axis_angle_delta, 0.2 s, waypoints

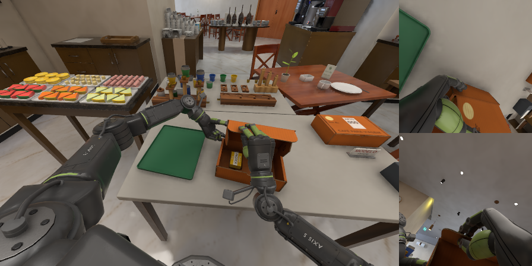R 487 54 1023, 85 51 -9, 10 1 100, 0, tips 19 42 123, 27 53 124, 7 54 125, -10 43 56, -22 42 50. L 584 119 911, -5 -100 -3, -18 -2 98, 90, tips 15 5 125, 23 -99 126, 9 -101 125, -10 -40 66, -21 -39 60. Base. Head 25 42. Camera 98 35 1340, 67 31 -67, 42 -91 0

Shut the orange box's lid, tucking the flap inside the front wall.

right position: 0.3 0.3 -1.6; rotation: -0.46 0.89 -0.03 0.4; thumb: -0.1 0.5 -0.3; index: -0.2 0.0 0.0; middle: -0.1 -0.3 -0.1; ring: 0.0 0.0 0.0; little: 0.1 0.0 0.1
left position: -1.1 -0.2 0.0; rotation: 0.05 -0.99 -0.14 3.3; gripper: 8.4; thumb: 0.0 -0.6 0.2; index: 0.0 0.1 0.0; middle: -0.3 0.6 0.1; ring: 0.0 0.0 0.0; little: -0.1 -0.1 -0.1
base: 0.0 0.0 0.1
head: -0.1 0.0
